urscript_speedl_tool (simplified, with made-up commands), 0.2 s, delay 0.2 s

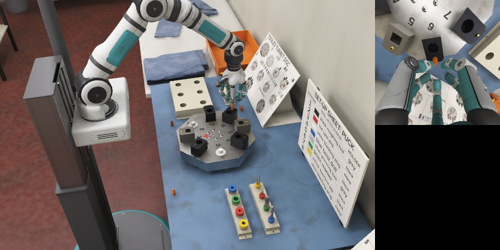R 138 1012 1392, 0 100 1, 16 -1 99, 33, tips 0 -25 146, 23 -7 147, 14 20 146, -15 20 147, -22 -7 146. Base. Camera 1192, -4 64 77, 100 6 0

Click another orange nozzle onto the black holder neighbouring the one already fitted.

speedl(in_tool([-0.044, 0.204, 0.142, 0.00, 0.00, 0.00]), a=5)
rq_move(199)
set_thumb([0.000, 0.000, 0.000])
set_index([0.000, 0.000, 0.000])
set_middle([0.000, 0.000, 0.000])
set_ring([0.000, 0.000, 0.000])
set_little([0.000, 0.000, 0.000])
set_base([0.000, 0.000, 0.00])
